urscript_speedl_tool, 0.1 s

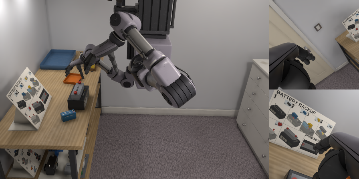R -382 819 1596, -7 100 -6, -98 -5 20, 96, tips 15 -12 123, 26 106 124, 5 106 125, -16 106 122, -40 102 103. L -115 456 955, 0 100 0, 100 0 1, 96, tips 15 12 123, 26 -105 124, 5 -106 125, -16 -106 122, -40 -102 103. Base. Camera 1099, 2 50 87, 100 -4 0

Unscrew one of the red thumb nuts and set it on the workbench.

speedl(in_tool([-0.053, -0.029, -0.010, 0.18, -0.21, 0.14]), a=5) # right
rq_move(0) # right
set_thumb([0.000, 0.000, 0.000]) # right
set_index([0.000, 0.000, 0.000]) # right
set_middle([0.000, 0.000, 0.000]) # right
set_ring([0.000, 0.000, 0.000]) # right
set_little([0.000, 0.000, 0.000]) # right
speedl(in_tool([0.000, 0.000, 0.000, 0.00, 0.00, 0.00]), a=5) # left
rq_move(0) # left
set_thumb([0.000, 0.000, 0.000]) # left
set_index([0.000, 0.000, 0.000]) # left
set_middle([0.000, 0.000, 0.000]) # left
set_ring([0.000, 0.000, 0.000]) # left
set_little([0.000, 0.000, 0.000]) # left
set_base([0.000, 0.000, 0.00])
